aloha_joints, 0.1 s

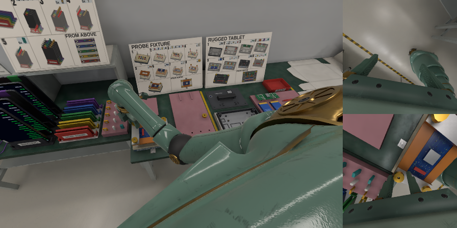R joints 33 -11 -8 80 47 -139 139, 498 -123 74, 0 0 -100, -97 -25 0, 34. L joints -3 112 -22 118 114 -62 40, 322 471 199, 0 0 -100, 0 -100 0, 110. Torso joints 371. Base. Head -38 53. Camera 113 -45 623, 47 -37 -80, -62 -79 0
[-0.056, 1.961, -0.387, 2.065, 1.988, -1.078, 0.695, 1.00, 0.573, -0.200, -0.136, 1.393, 0.814, -2.431, 2.427, 0.31, 0.371, 0.000, 0.000, 0.000, -0.664, 0.933]

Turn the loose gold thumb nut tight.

[-0.056, 1.960, -0.388, 2.065, 1.987, -1.077, 0.694, 1.00, 0.591, -0.108, -0.249, 1.392, 0.963, -2.438, 2.002, 0.31, 0.371, 0.000, 0.000, 0.000, -0.662, 0.933]
